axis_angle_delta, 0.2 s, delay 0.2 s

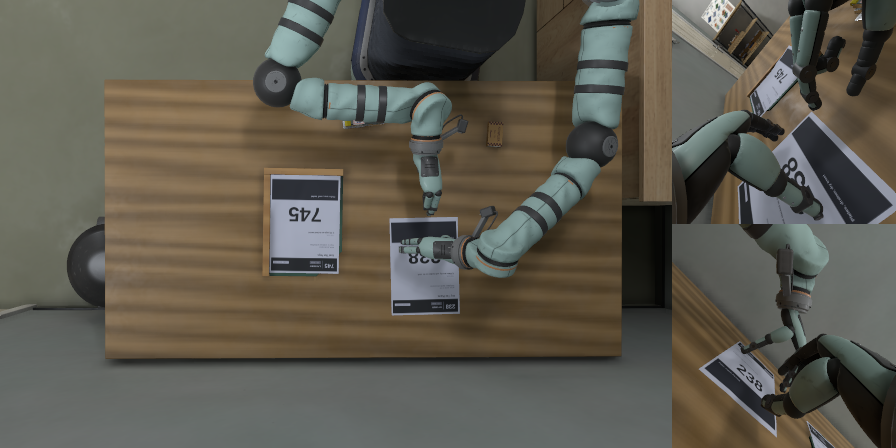R 571 3 69, 57 11 -81, 80 16 58, 18, tips 13 18 105, 13 61 105, 5 37 62. L 654 20 45, 0 -1 -100, -20 98 -1, 81, tips 13 11 103, 18 -88 105, 4 -89 105. Base. Camera 640 -199 1313, 0 2 -100, -17 99 2

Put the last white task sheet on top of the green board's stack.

right position: 0.6 0.1 -0.4; rotation: 0.17 -0.97 0.16 2.3; gripper: 1.9; thumb: 0.0 0.0 0.0; index: 0.0 0.0 0.0; middle: 0.0 0.0 0.0
left position: -0.1 0.0 -3.5; thumb: 0.0 0.0 0.0; index: 0.0 -0.2 0.0; middle: 0.0 0.0 0.0
base: 0.0 0.0 0.0
